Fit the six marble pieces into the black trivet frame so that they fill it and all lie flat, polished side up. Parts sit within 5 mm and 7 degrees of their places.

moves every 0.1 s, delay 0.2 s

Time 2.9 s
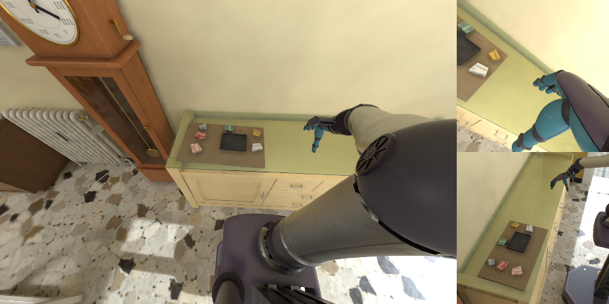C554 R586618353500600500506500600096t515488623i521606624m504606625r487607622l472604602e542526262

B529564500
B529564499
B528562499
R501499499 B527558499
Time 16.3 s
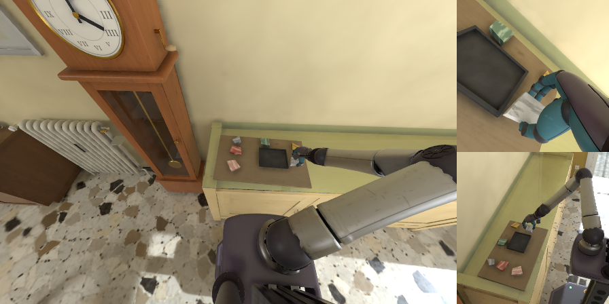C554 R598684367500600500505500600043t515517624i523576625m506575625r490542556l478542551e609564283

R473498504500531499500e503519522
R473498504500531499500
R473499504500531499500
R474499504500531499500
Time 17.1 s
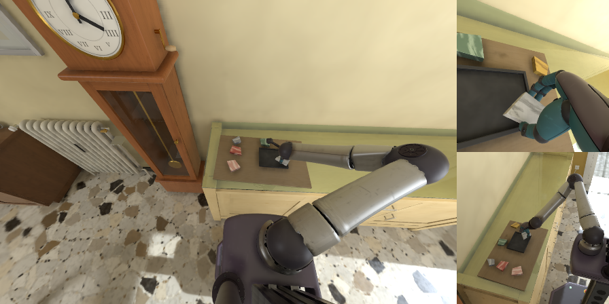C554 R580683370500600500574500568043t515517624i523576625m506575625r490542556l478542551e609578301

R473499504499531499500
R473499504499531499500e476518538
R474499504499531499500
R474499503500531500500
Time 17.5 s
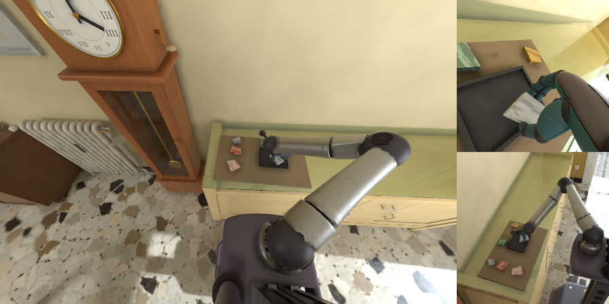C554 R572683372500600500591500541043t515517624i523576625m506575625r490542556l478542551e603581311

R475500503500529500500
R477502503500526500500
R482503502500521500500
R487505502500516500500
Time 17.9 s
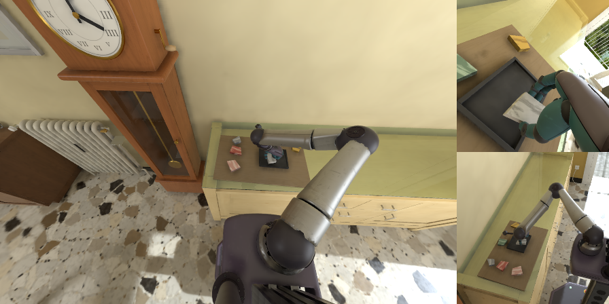C554 R562683373500600500600500502043t515517624i523576625m506575625r490542556l478542551e594589324

R492504501500510500500
R496503500
hold
hold
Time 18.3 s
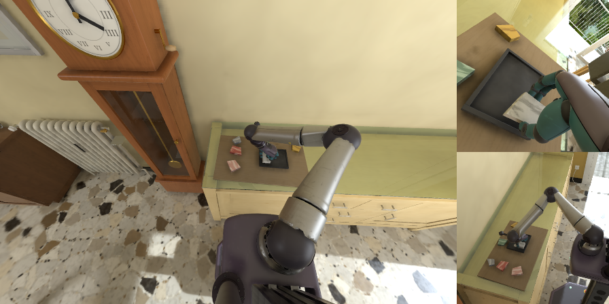C554 R558685374500600499599500484043t515517624i523576625m506575625r490542556l478542551e590592328

hold
hold
R501499499
R502499499t500514498r500501500
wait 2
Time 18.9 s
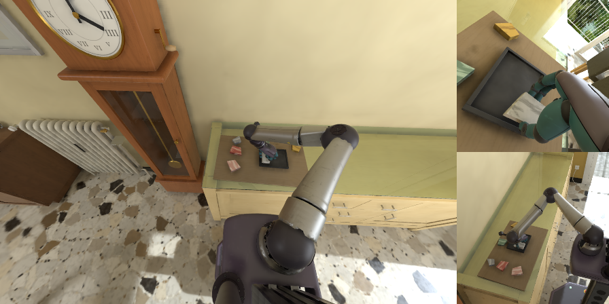C554 R558686374500600499599500483043t515517624i523576625m506575625r490542556l478542551e590592328

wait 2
R500500500
R500502501501501500500
R500504502
R500505502
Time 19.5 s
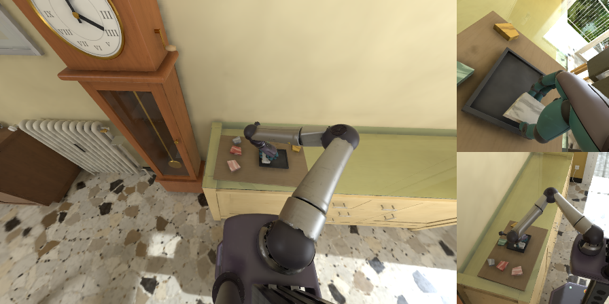C554 R558686374500600499599500483043t515517624i523576625m506575625r490543556l478542551e590592328

R500505501
R500506499
R500506498
R500506498
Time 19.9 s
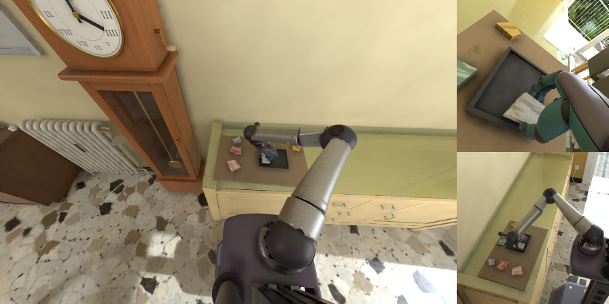C554 R558688375500600500598500482043t515517624i523576625m506575625r490543556l478542551e590593329

R500506499
R500506499
R500505499
R498503498
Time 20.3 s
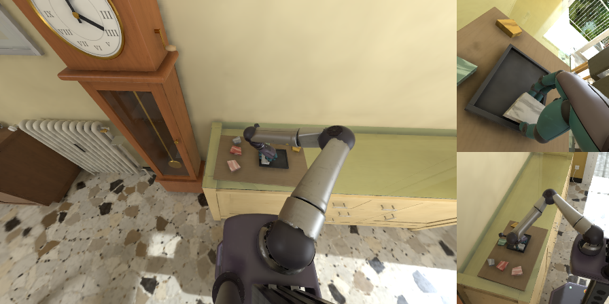C554 R558690375500600500598500482043t515517624i523576625m506575625r490543556l478542551e589595329

R496501497e500504501
R496500496e500504501
hold
hold
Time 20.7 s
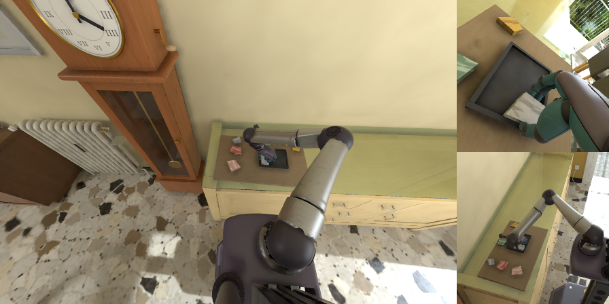C554 R557691374500600500598500482043t515517624i523576625m506575625r490543556l478542551e589596330

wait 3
Rt500508499i500495500m500495499
R500500499t500501500i500499500m500499500
Rt500498500i500502500m500502500
R500499499t500496500i500504500m500504500
R500494499t500493500i500508500m500509500r500499501l500499501
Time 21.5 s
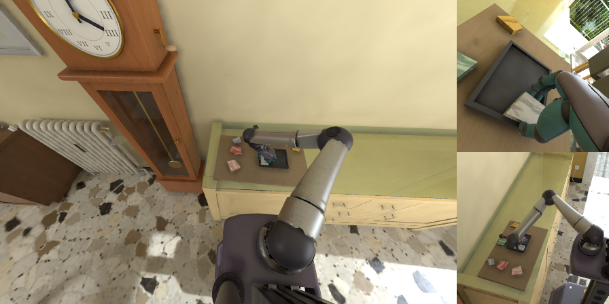C554 R557692374500600500598500482045t515516624i524577626m506576626r490543556l478542551e589596330

R500488500t500489500i500512500m500513500r500498504
R501482504i500509500l500499504
R502478511500498500500m500505499r500499507l501497505
R504479522500496500500l501499506
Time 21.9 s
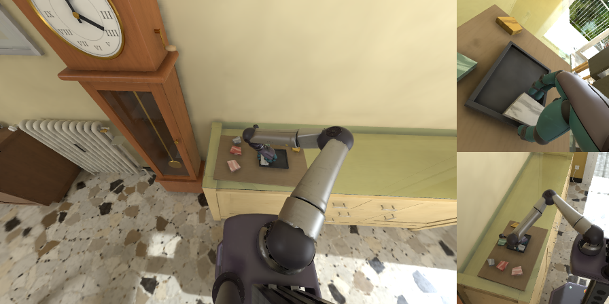C554 R557690374500600500598500482065t515507624i524587626m506587626r490541559l478541552e589595329

R506483532500495500500r500500504
R508490542500494500500r500500502l500500503
R509495548500492500500e487509511
R509498552500491500500r500500501e485512512
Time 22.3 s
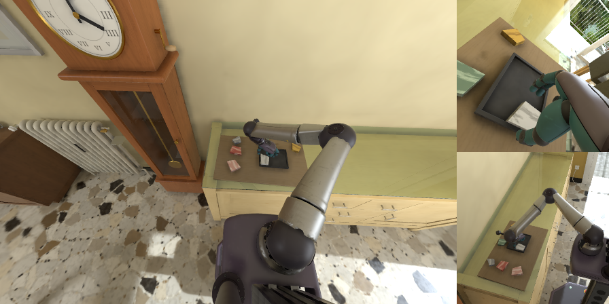C554 R558683382500600500599500486071t515504624i524590626m506590625r490540565l479539558e587592330

R509499552500491500500e484515513
R509500548501492500500
R508501541501493500500
R506504531501495500500
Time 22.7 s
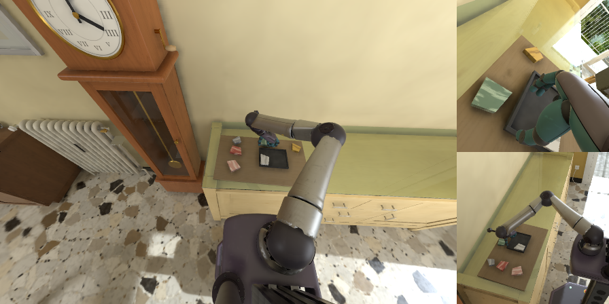C554 R561683398500600499600500495071t515503624i524590626m506590625r490540566l478539559e583595333

R504505521501496500500
R502504511
hold
hold
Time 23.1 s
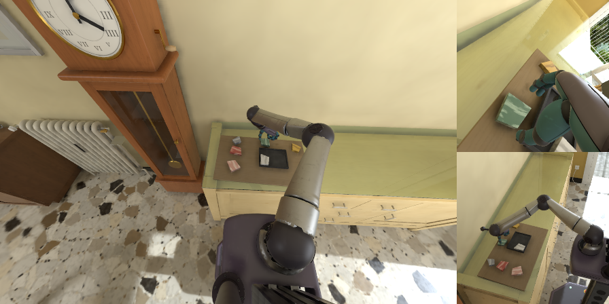C554 R564684410500600499600500502071t515503624i524590626m506590625r490540566l478539559e578600337

hold
R500510500
R500521500
R500527500
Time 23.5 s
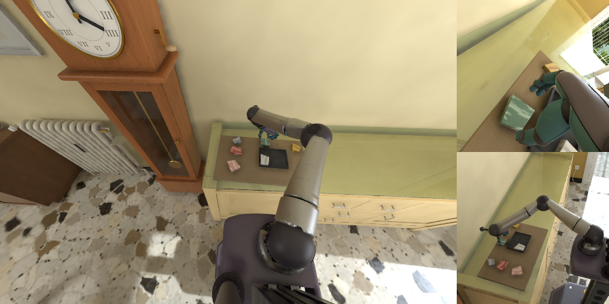C554 R564685411500600500600500503071t515503624i524590626m506590625r490540566l478539559e578600337

R500526499501500500500
R501518499
R501513499
R500506499
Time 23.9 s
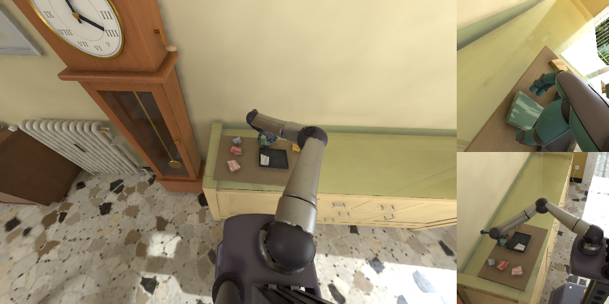C554 R564693411500600500600500503071t515503624i524590626m506590625r490540566l478539559e577604338

R500503499
hold
hold
hold
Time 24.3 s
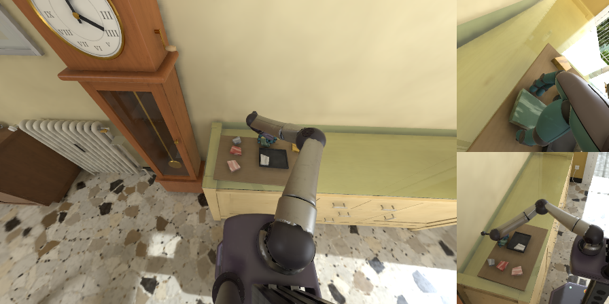C554 R564696412500600500600500503071t515503624i524590626m506590625r490540566l478539559e577606338

Rt500506500i500496500m500495500
hold
Rt500505500i500496500m500495500
Rt500505500i500496500m500495500
Rt500505500i500496500m500495500
Ri500495500m500495500
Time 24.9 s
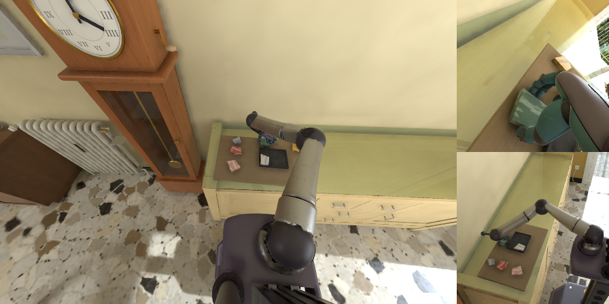C554 R564696412500600500600500503061t515509624i524585626m506584625r490540566l478539559e577606338

Rt500499500i500495500m500495500
Ri500495500m500500501
Rt500506500i500499500m500499500
Rt501513499i500498500m500496499r500500497l501501498
Rt501518498i499496499m500494498
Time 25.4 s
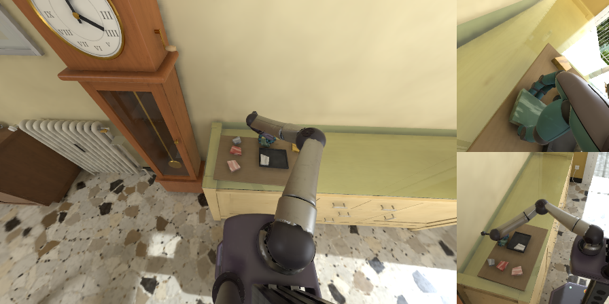C554 R564696412500600500600500503054t515510624i524580626m506580626r490540566l478539559e577606338

Rt501515498i499494499r500500497l501501497
R501496499t501515498i499492499m500492498r500500497
R501492499r500500497l500500498
R500485495500501500500r500500497l500500498
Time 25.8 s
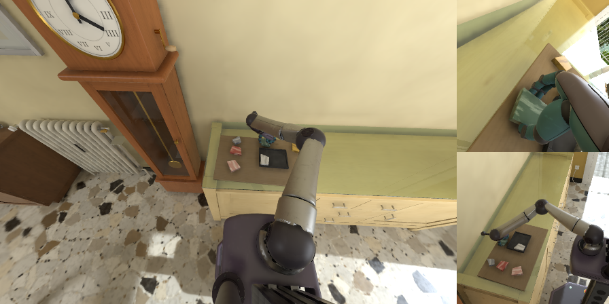C554 R564696411500600500600500503051t515514624i523581625m506580625r490540563l479540557e577606338

R499478489500503500500
R498474478500506500500r500501497l500501498
R497474465500509500500
R496479455500511500500
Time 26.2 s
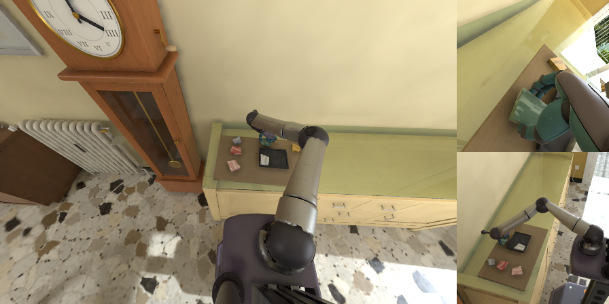C554 R564691410500600500600500501051t515514624i523581625m506579625r490540560l479540554e578604337

R496487451500512500500t500515498r499501498l500501498e519487487
R496495456500510500500
R497501466499508500500
R498503478499505500500
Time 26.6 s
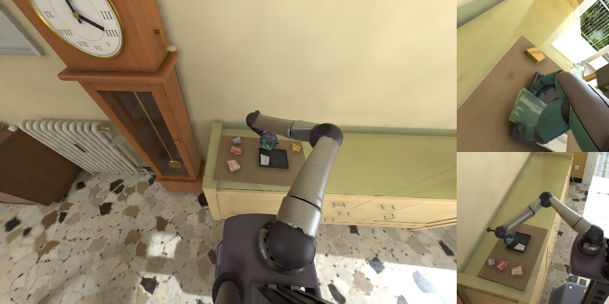C554 R562684396500600501599500488051t515514624i523581625m506579625r490542557l478542552e583596333

R499503488
hold
hold
hold
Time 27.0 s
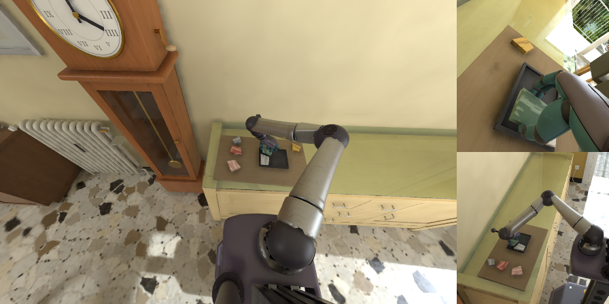C554 R561686388500600500598500483051t515514624i523581625m506580625r490542556l478542551e587596331

hold
R499501500500501500500
R498503500500501501500
R498505500
R499506499
R500506499
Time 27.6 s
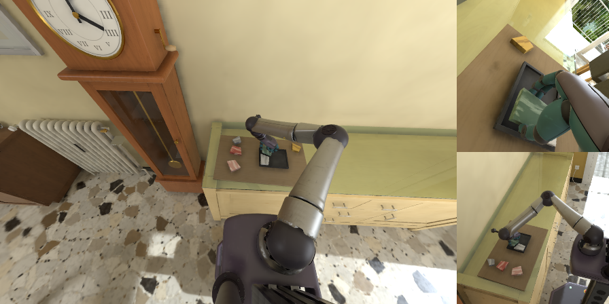C554 R561686389500600500598500482051t515514624i523581625m506580625r490542556l478542551e586597332

R500506499
R500506499
R500506499
R500506499
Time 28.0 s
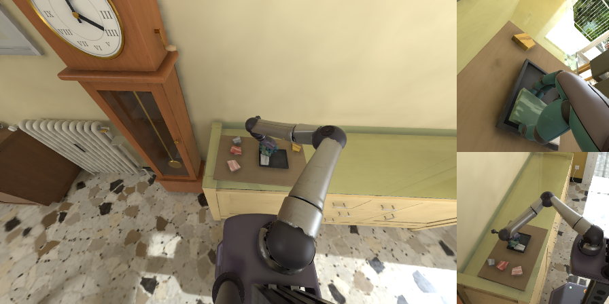C554 R561688389499600500598501482051t515514624i523581625m506580625r490542556l478542551e586598332

R500505499
R499503500
R497501501
R496500502
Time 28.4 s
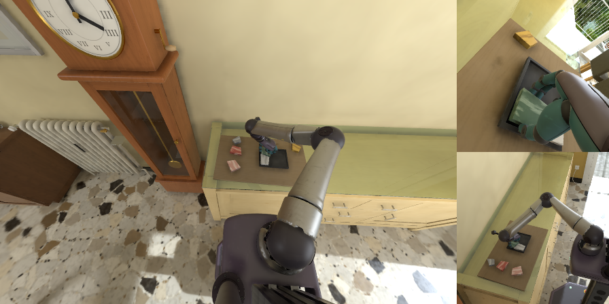C554 R561691389499600500598501482051t515514624i523581625m506580625r490542556l478542551e586599333

R496499502
hold
hold
R499499500t502512499i500493500m499493499r500501499
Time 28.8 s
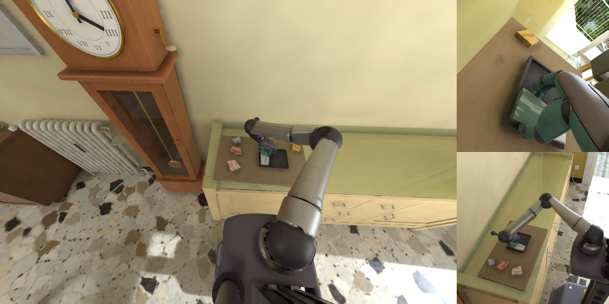C554 R560692389499600500598501482051t514514624i523581625m506580625r490542556l478542551e585600333

R499500500t501505500i500497500m500497500
Rt500499500i500501500m500501500r500499500
Rt500497500i500503500m501503500r500499500
R499494499t500495500i500504500m500504500
R500488499t501493500i500506500m500506500r500499502l501498502
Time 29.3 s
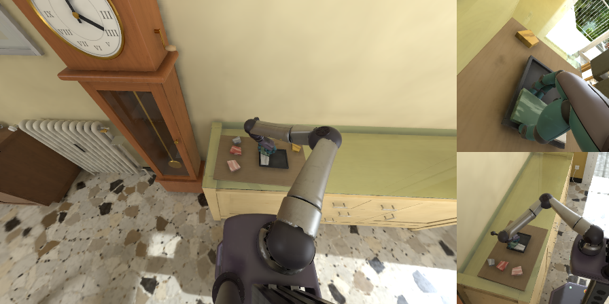C554 R559692390499600500598501482054t514513624i523582626m506581625r490542556l478542551e584600334

R505481499501497500500t501495500r500499506l501498503
R511478500500494500500i500501500m500502500r500499505l500498506
R519479502500488500500
R527483503500483500500r500500502l500500504
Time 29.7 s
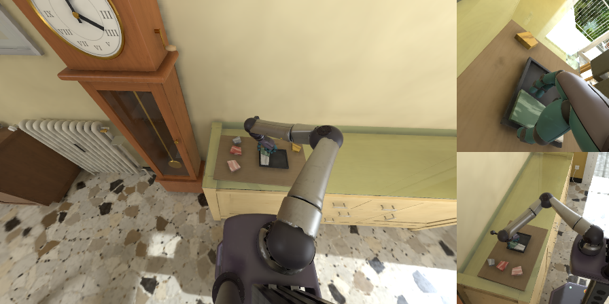C554 R560688390499600500599501483066t515506624i523588626m506587625r490540560l479540554e586596332

R535490505500478500500r500500502e525486478
R540495506500474499500r500500502e529490475
R543498506500472499500r500500502l501500501e530490472
R544499506501471499500r500500502e530490470
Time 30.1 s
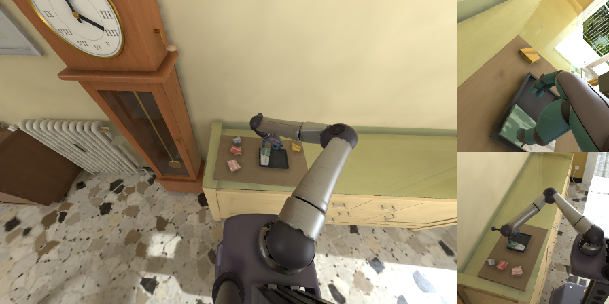C554 R569683391499600500600501504066t515506624i523587626m506587625r490540563l478539558e593591325

R544499506501471500500r500500502
R544499506501471500500
R544499507500472500500
R544499506500472500500
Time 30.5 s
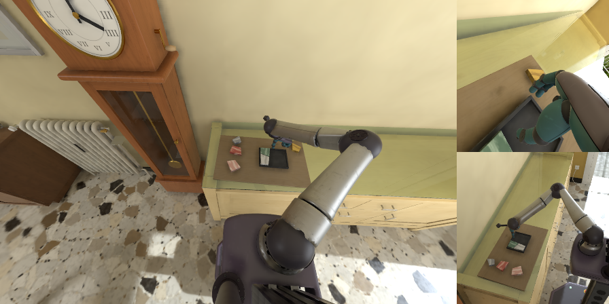C554 R584683394500600500593500537066t515506624i523587626m506587625r490540565l479539559e603588315

R544499507501472500500e524500467
R543499506501472500500e523504468
R539500506501474500500e520507472
R533501505501477500500
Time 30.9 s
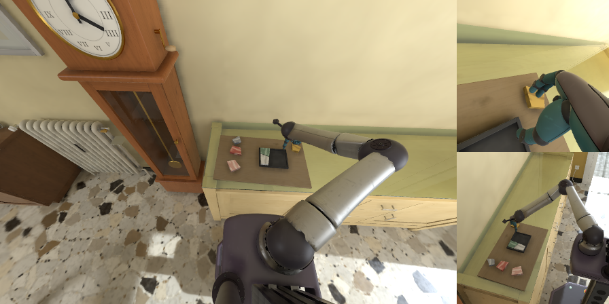C554 R597683396500600499578501562066t515506624i523587626m506587625r490540566l479539559e609587307

R525503504501483500500
R518504502501488500500
R510503501
hold
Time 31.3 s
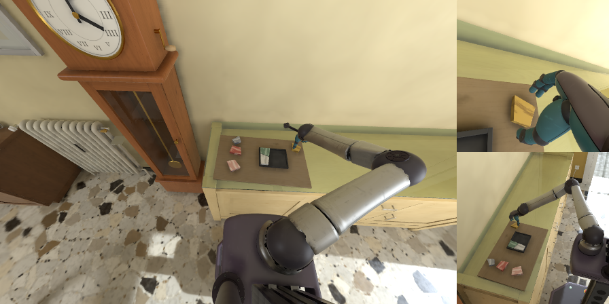C554 R610683398500600500557500582066t515506624i523587626m506587625r490540566l479539559e615589298

hold
hold
hold
hold
R498499499
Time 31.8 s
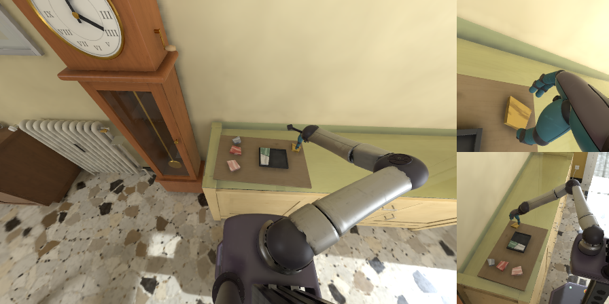C554 R612684399500600500554500584066t515506624i523587626m506587625r490540566l479539559e615590297

R497499499
hold
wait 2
R500510499500499500500
R500521498
